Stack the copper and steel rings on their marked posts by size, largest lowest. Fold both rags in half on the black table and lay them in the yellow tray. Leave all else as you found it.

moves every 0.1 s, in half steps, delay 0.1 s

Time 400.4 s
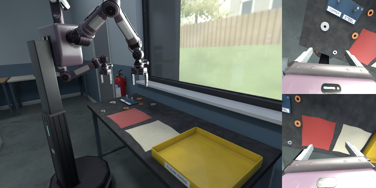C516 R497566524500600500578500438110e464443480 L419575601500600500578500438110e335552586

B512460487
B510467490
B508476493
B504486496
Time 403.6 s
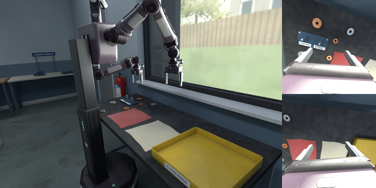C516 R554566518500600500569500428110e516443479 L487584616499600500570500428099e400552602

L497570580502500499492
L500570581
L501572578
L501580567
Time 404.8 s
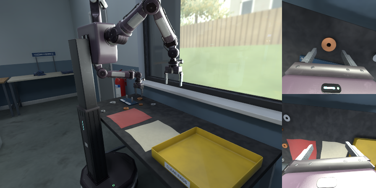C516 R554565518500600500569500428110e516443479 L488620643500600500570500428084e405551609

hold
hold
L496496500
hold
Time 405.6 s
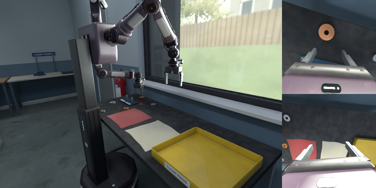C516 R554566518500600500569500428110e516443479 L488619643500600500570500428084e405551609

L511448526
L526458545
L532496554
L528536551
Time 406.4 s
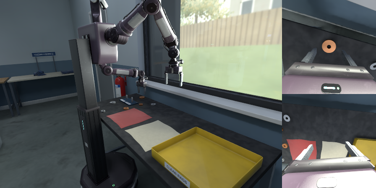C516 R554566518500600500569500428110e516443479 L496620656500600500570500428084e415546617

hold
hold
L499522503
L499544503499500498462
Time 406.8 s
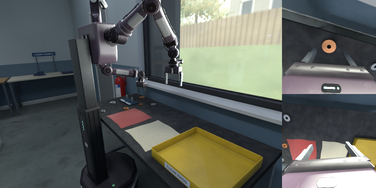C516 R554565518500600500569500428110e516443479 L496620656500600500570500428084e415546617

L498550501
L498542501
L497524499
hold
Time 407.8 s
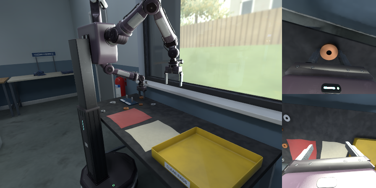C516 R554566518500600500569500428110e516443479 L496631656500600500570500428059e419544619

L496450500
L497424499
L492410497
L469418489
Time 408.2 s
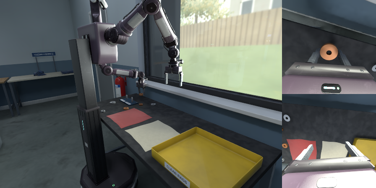C516 R554565518500600500569500428110e516443479 L495619656500600500570500428059e416546617

L443438479
L422468471
L410490467
L406500464
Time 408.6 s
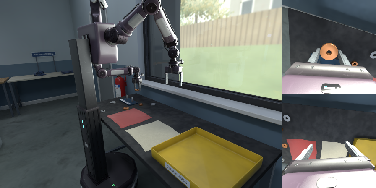C516 R554566518500600500569500428110e516443479 L482608651500600500570500428059e403551610

L411500466
L430500474
L451500482
L475500491
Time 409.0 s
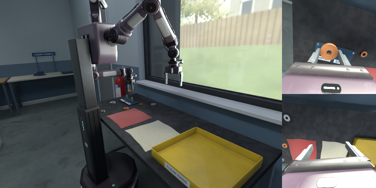C516 R554565518500600500569500428110e516443479 L465609644501600500570500428059e387554601

hold
L497498499
hold
L495498498
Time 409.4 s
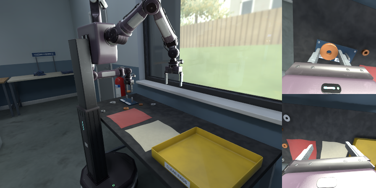C516 R554566518500600500569500428110e516443479 L464609643500600500570500428059e384554599

L477504492
L459510485
L461514484
L471518489
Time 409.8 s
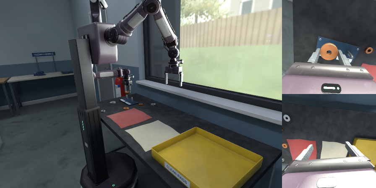C516 R554566518500600500569500428110e516443479 L458611641500600500570500428059e380554597

L485522496
L493524499
L498526501
L498530501
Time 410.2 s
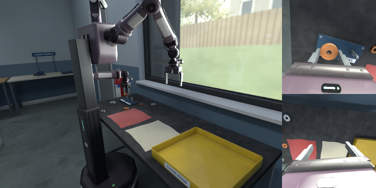C516 R554566518500600500569500428110e516443479 L456617640500600500570500428059e377553596

L497534499
L497538499500500500517
L496536500
L496530500
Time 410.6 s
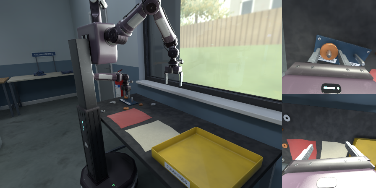C516 R554565518500600500569500428110e516443479 L455626640500600500570500428059e378553597

L497518499
hold
hold
hold
hold
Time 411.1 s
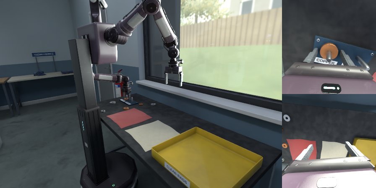C516 R554565518500600500569500428110e516443479 L455628640500600500570500428076e378554597

hold
L498478501
L498452501
L495430498
L487420495500500500503
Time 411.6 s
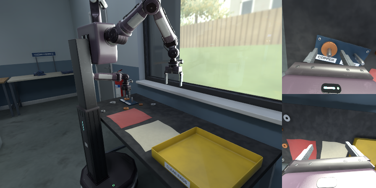C516 R554566518500600500569500428110e516443479 L455621640500600500570500428076e377553597

L462434482
L435458469500500500507
L419482463
L413496459500500500507
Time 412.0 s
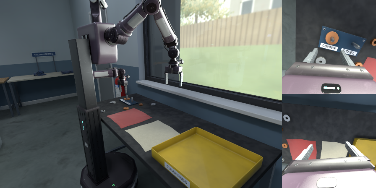C516 R554566518500600500569500428110e516443479 L446609636500600500570500428083e370552590

L412502457
L415506458
L426526464
L438546472
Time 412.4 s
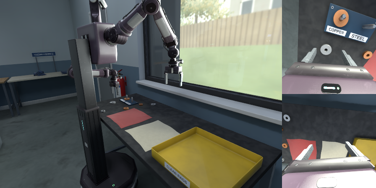C516 R554565518500600500569500428110e516443479 L427610627501600500570500428084e353543579

L462550484
L484542494
L496524500
L498508501
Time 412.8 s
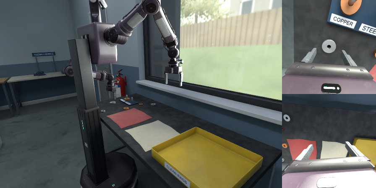C516 R554565518500600500569500428110e516443479 L420620624500600500570500428084e347539577

hold
hold
L497520499
L498544501500500500462e505510522
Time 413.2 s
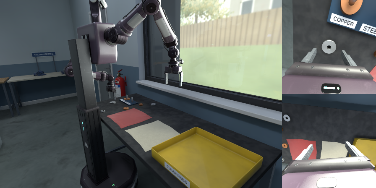C516 R554565518500600500569500428110e516443479 L420621624500600500570500428084e347539577

L499550503e506512524
L499544503e507510517
L500526500e506506508
L497508499e502502504
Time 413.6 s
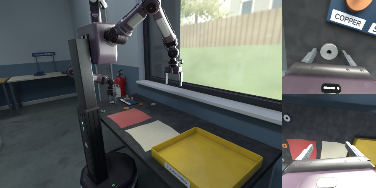C516 R554565518500600500569500428110e516443479 L421631624500600500570500428083e348541581

hold
hold
hold
hold
L497476499
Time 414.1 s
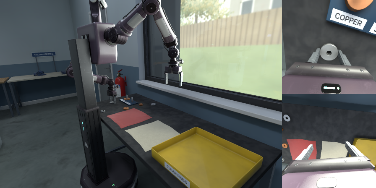C516 R554565518500600500569500428110e516443479 L421631624500600500570500428059e349541582

L497452499
L500428500
L503414501
L525420502
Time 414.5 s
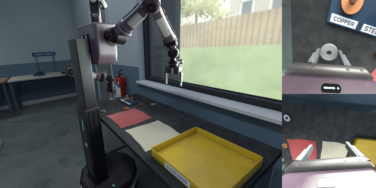C516 R554565518500600500569500428110e516443479 L421619624500600500570500428059e347539579

L552438504
L577464506
L589488509
L593498508
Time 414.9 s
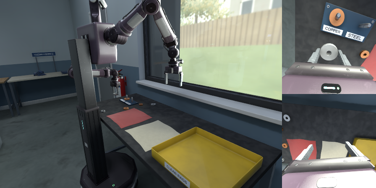C516 R554565518500600500569500428110e516443479 L437608625500600500570501428059e356546586

L594500505
L591498504
L585496505
L570498505
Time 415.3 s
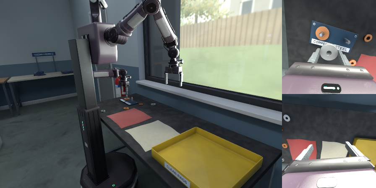C516 R554566518500600500569500428110e516443479 L455609626500600500570501428059e368552594

L547498504
L522498501
hold
hold
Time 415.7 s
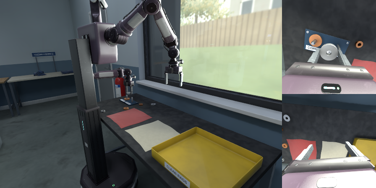C516 R554566518500600500569500428110e516443479 L465609626500600500570500428059e378554598

L496496500
L501498497
L514504481
L524508464
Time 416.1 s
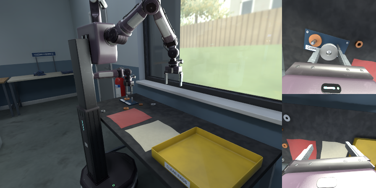C516 R554565518500600500569500428110e516443479 L466609625500600500570500428059e379554598

L525512461
L521514467
L511520480
L503524492
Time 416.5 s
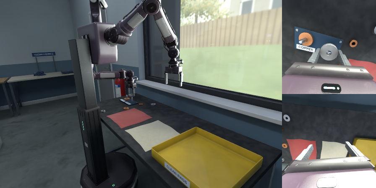C516 R554566518500600500569500428110e516443479 L471613618500600500570500428059e381554600

L499526498
L497528499
L498534501
L497540499500500500517
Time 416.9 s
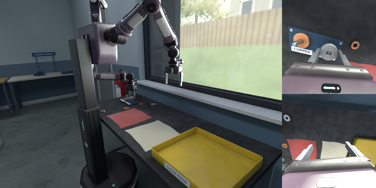C516 R554565518500600500569500428110e516443479 L471619618500600500570500428059e382554600

L497540499
L497534499
L497518499
hold
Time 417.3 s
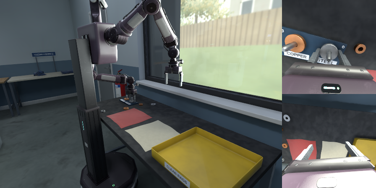C516 R554566518500600500569500428110e516443479 L471628618500600500570500428062e384554601

hold
hold
hold
hold
L498472501
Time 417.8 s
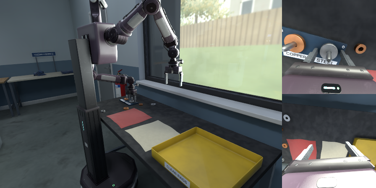C516 R554565518500600500569500428110e516443479 L471628617500600500570500428076e384554601

L497444499
L494420492
L490412482500498500500
L490438478500484500500
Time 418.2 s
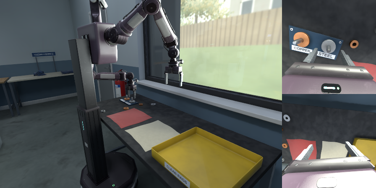C516 R554566518500600500569500428110e516443479 L471614616500600500570500428076e382554600

L490474476500470500500
L487492471498464501500
L487496464498462501497
L486498462500462500500
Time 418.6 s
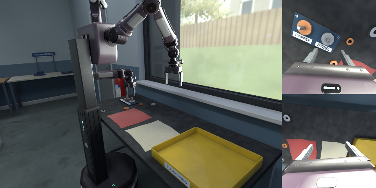C516 R554565518500600500569500428110e516443479 L468608609500600500586500449076e378554600

L485500461500464500500
L484500459500464500500
L484500459500464500500
L486500462500464500500
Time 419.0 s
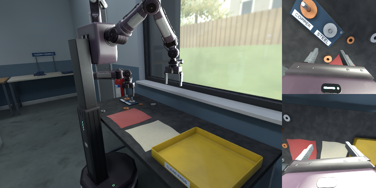C516 R554565518500600500569500428110e516443479 L466609601500600500596500472073e376553602

L487500460500464500500
L485500461500464500500
L485500461499464498500
L486500462499464498500
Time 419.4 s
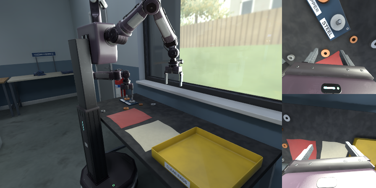C516 R554566518500600500569500428110e516443479 L463609592500600500600500500073e375553605

L487500464500462500500
L489502470500464500500
L490508476500466500500
L488520472500472500500
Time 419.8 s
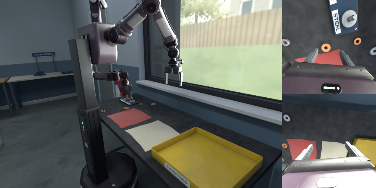C516 R554565518500600500569500428110e516443479 L461609585500600500596500529073e375553607

L488532468500480500500
L490544476500490500500
L493546488
L495528493
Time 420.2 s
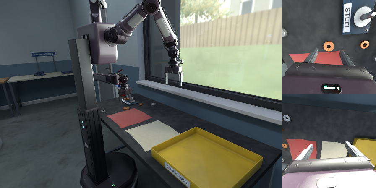C516 R554566518500600500569500428110e516443479 L459618580500600501591500541073e375553604

L497508499499500498500
hold
hold
L501522502
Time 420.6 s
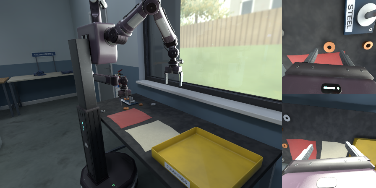C516 R554565518500600500569500428110e516443479 L459620579500600500591500541073e374553601

L501544502500500500461
L497550499
L498544501e505500481
L498526501
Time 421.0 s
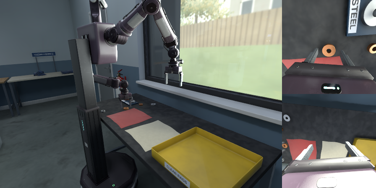C516 R554566518500600500569500428110e516443479 L459629579500600500591500541073e375553596

hold
hold
hold
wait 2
R492522492500498500500 L498476501
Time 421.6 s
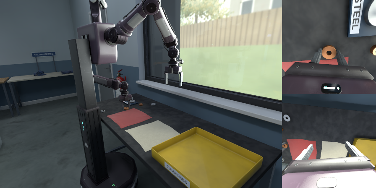C516 R554565518500600500569500428110e516443479 L459631580500600500591500541047e375553595

R488548483500494500500 L498452501
R483572475500492500500 L498430501
R482588469499490498500 L497414503
R479594467501488497500e522566490 L497420528
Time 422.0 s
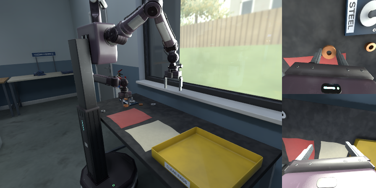C516 R552578514499600500573500432110e520453477 L459619580501600500591499541047e375553603

R478594470502488499500e516572487 L495438554
R476594484500488500500 L491464576
R471590504499488498490 L491488589
R467568534499490498500 L490500594
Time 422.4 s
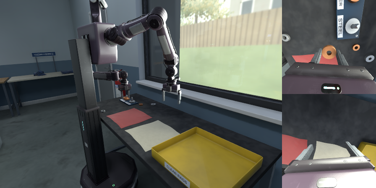C516 R547600509499600500579500439110e521473472 L459608593500600500591500541047e371552606

R467542564499492498483e452652460 L491500591
R467520586499492498500e458640490 L491498591
R468504603502492499488e474624520 L493500590
R471498604500494500500e487606540 L495502574
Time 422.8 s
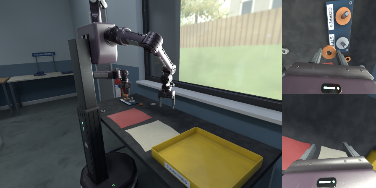C516 R541609522500600500583500444093e514497467 L457608611500600500591500541047e369552602

R473498603500496500492 L494500553
R472498601500496500500 L495498528
R469498600500494500495e516558573
R469498600500494500500e530534581
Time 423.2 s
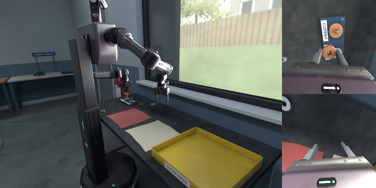C516 R535609545500600500585500447077e512518478 L457609623500600500591500541047e371553600

R471498600500494500500e535522585
R469498600500494500500e533514591
R470498602500496500500e530506596
R471496600500496500500e529498598
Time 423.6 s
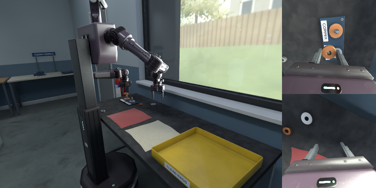C516 R529609568500600500588500452072e519524497 L457609623500600500591500541047e371553600

R470500598500494500500e524494601
R472516593502494499500e514492598
R476536580502496499500e499502588
R484546548
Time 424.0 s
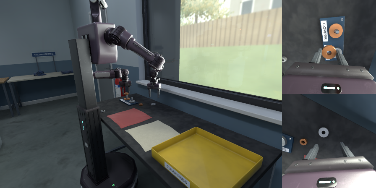C516 R524611590500600500589500455072e524523518 L457609623500600500591500541047e371552600

R491546519
R496528502
hold
R499500498
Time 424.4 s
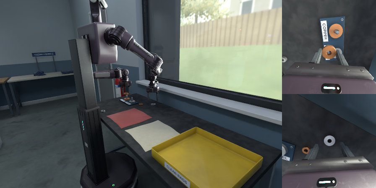C516 R522620597500600500590500456072e522526526 L457609623500600500591500541047e371552600

hold
L499498503
L497500523
L496504545
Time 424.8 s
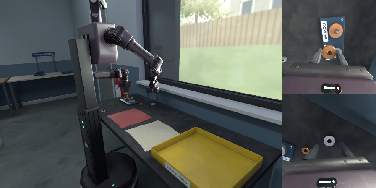C516 R522620597500600500590500456072e522526526 L457609623500600500591500541047e371552600

L494508561
L494508568
L495512554
R497498499 L496516532
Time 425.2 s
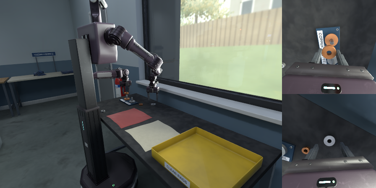C516 R522620597500600500590500456072e522526526 L456611636500600500591500541047e375553598

L497520512
R497500499 L497524503
R499518498 L497530499
R499540498500500500462 L497536499500500500517
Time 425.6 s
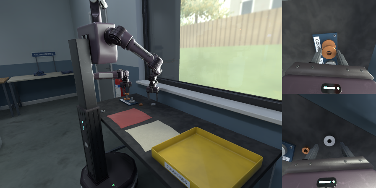C516 R522620597500600500590500456072e522526526 L456616641500600500591500541047e378553596

R500550500 L499538498
R503546501 L500534500
R500526500 L498520501
R499508498
